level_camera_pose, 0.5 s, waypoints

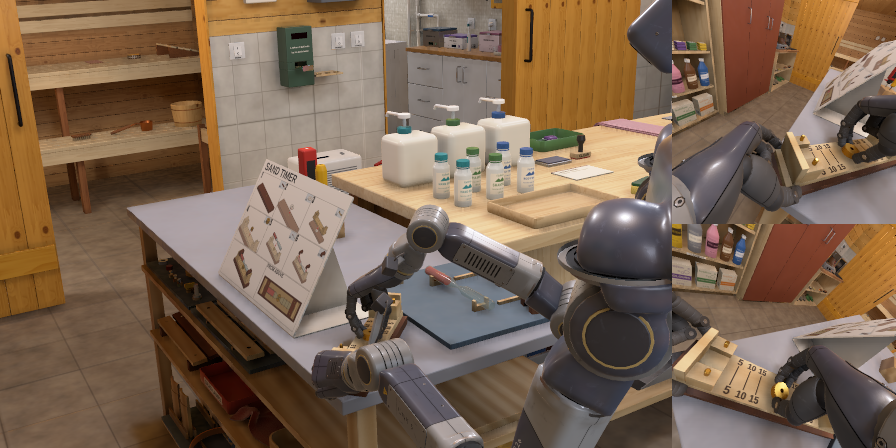R 31 643 1342, 0 100 -1, -88 0 47, 18, tips 14 30 124, 24 62 126, 6 63 125, -10 41 59, -22 41 53. L -11 667 1222, 24 64 73, 95 0 -32, 35, tips 16 -12 124, 15 -79 125, 6 -45 63, -10 -43 56, -22 -42 51. Base. Camera 1494, -1 31 95, 100 5 0
R508661586500600499412500547018t500500500i500500500m500500500r500500500l500500500 L497667555524564573595500468035t500500500i500500500m500500500r500500500l500500500 B500500500

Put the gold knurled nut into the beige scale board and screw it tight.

R508661586500600500499500600003t503520493i498490497m500490496r500501498l500501499 L497667556525564573595499468019t501479497i502521497r500501500l501500500
